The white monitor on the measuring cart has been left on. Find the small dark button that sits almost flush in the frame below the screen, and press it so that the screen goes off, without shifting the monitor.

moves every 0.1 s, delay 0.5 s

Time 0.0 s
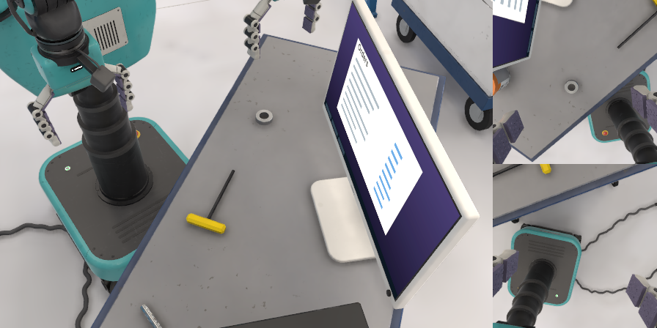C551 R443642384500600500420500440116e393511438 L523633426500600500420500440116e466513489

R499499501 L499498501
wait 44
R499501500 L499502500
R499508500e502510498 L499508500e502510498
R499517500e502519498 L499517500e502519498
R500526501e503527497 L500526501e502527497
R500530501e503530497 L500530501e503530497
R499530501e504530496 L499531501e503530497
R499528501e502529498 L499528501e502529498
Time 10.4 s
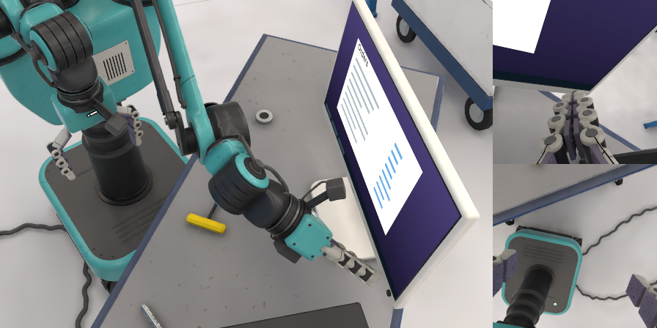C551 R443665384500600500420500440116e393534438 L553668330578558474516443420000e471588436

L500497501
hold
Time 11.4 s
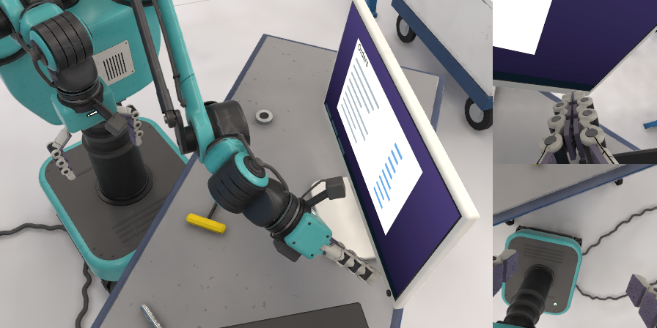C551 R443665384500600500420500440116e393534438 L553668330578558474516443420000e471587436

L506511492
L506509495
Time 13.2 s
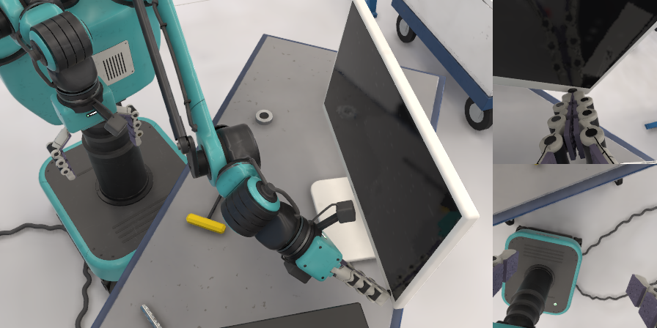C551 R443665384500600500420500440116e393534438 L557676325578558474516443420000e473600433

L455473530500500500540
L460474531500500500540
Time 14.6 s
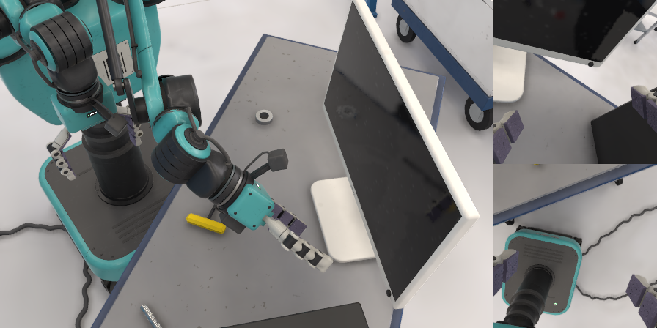C551 R443665384500600500420500440116e393534438 L533664339577558474516443420116e462572440

hold
hold
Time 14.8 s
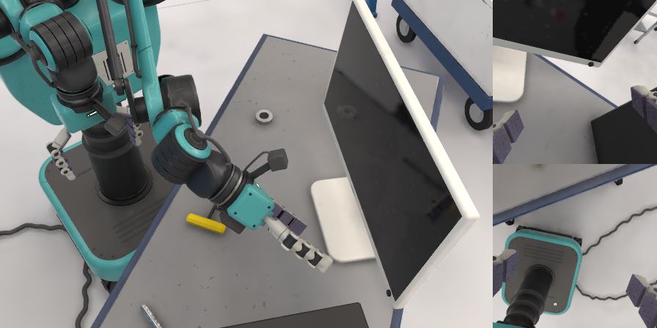C551 R443665384500600500420500440116e393534438 L533664339577558474516443420116e461572440

hold
hold
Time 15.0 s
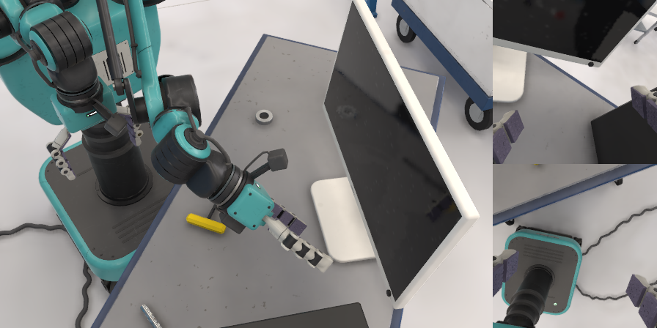C551 R443665384500600500420500440116e393534438 L533664339577558474516443420116e461572440

hold
hold
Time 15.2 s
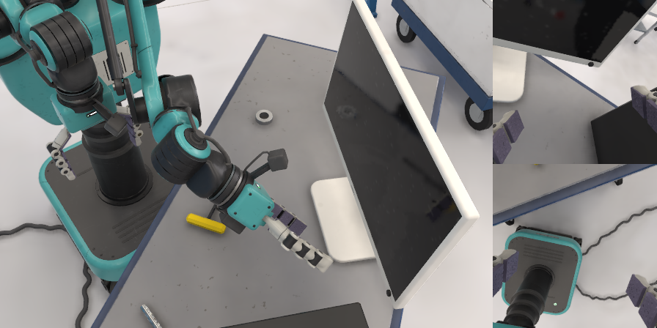C551 R443665384500600500420500440116e393534438 L533664339577558474516443420116e461572440

hold
hold
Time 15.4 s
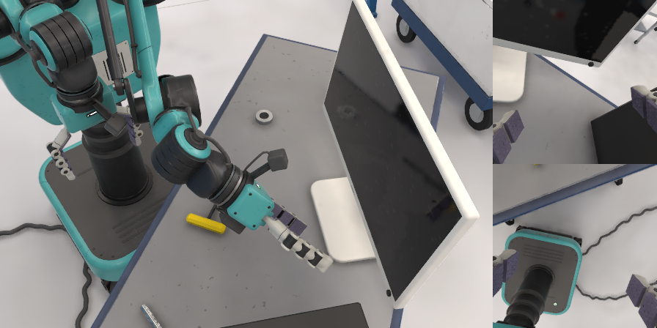C551 R443665384500600500420500440116e393534438 L533664339577558474516443420116e461572440

hold
hold
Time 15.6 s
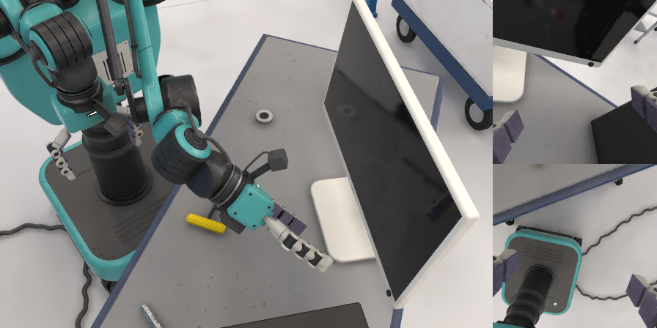C551 R443665384500600500420500440116e393534438 L533664339577558474516443420116e461572440

hold
hold
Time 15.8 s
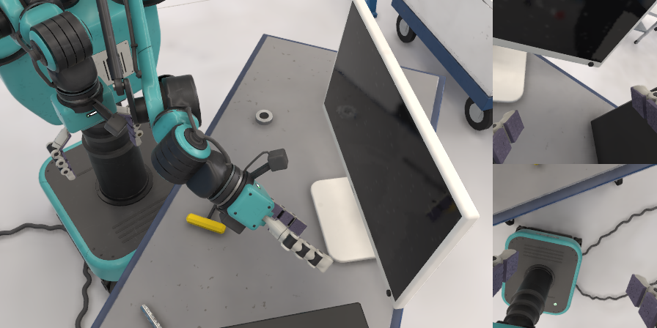C551 R443665384500600500420500440116e393534438 L533664339577558474516443420116e461572440

hold
hold
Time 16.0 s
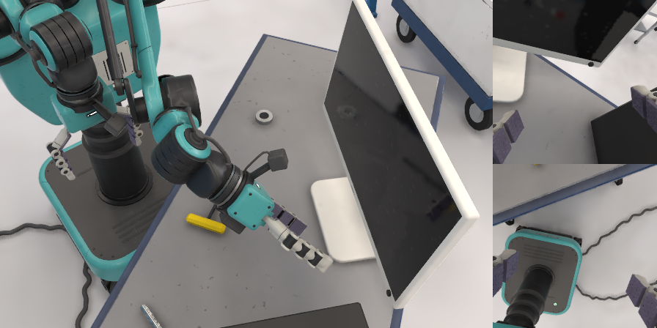C551 R443665384500600500420500440116e393534438 L533664339577558474516443420116e461572440

hold
hold
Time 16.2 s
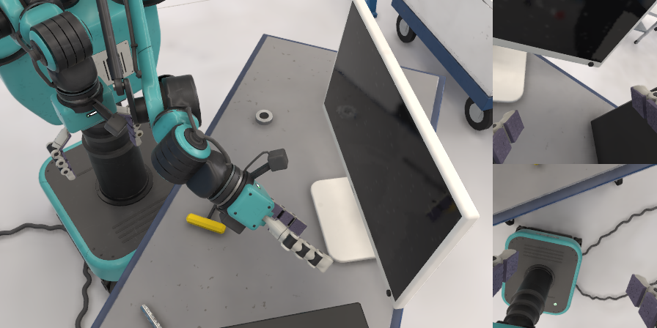C551 R443665384500600500420500440116e393534438 L533664339577558474516443420116e461572440

done
